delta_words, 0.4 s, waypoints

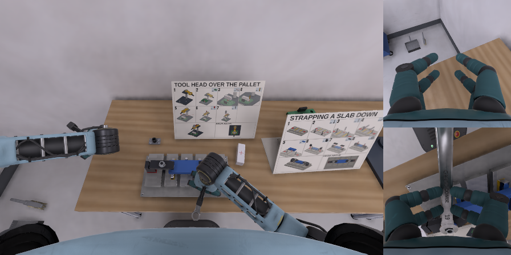R 51 691 166, -3 100 1, -94 -3 35, 9, tips 19 -14 108, 19 12 108, -19 13 108, -19 -14 107. L -389 559 292, -69 65 32, 42 0 91, 30, tips 18 23 131, 19 -23 131, -19 -23 131, -19 23 131. Base. Head 0 57. Camera 1588, 0 84 54, 100 0 0

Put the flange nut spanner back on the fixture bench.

R right 1 up 1 near 32 ccw 1 close 9t500509493i499486487m499485486r499515488 L near 1 tipaway 0 close 1i500500500m500500500r500500500 B500500500
